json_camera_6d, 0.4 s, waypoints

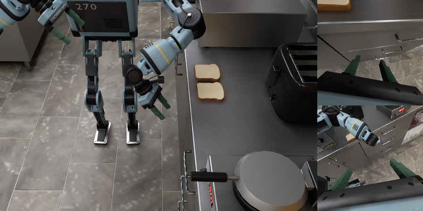R -319 -281 1213, 72 60 36, -29 72 -63, 110. L 24 25 1331, 60 70 39, -37 67 -64, 56. Camera 1824, 1 -69 -72
{"right": {"position": [-0.319, -0.281, 1.213], "rotation": [0.637, -0.350, -0.687, -0.286, 0.721, -0.632], "gripper": 0.110}, "left": {"position": [0.024, 0.025, 1.331], "rotation": [0.711, -0.239, -0.661, -0.371, 0.671, -0.642], "gripper": 0.056}}

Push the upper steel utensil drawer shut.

{"done": true}
